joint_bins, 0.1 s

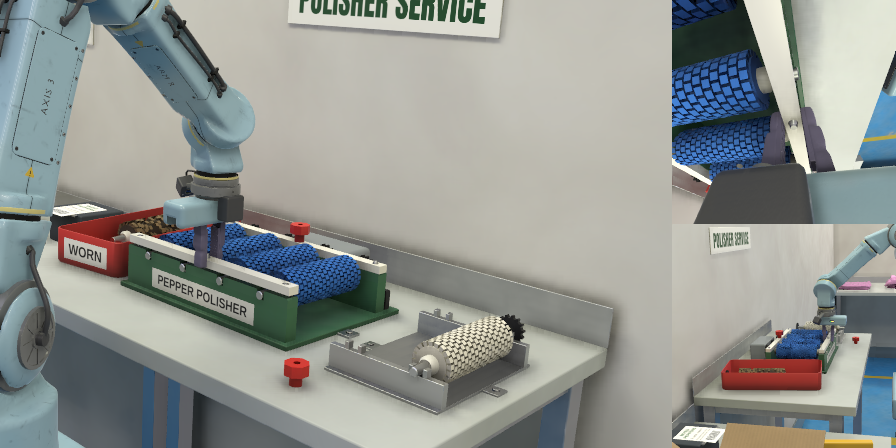R joints -28 12 -20 121 -9 55 80, 438 70 78, 1 0 -100, -100 0 -1, 17. Torso joints 428. Camera -361 -811 404, 75 62 -22, 65 -76 7

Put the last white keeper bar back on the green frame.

128 129 128 128 129 127 128 0 128
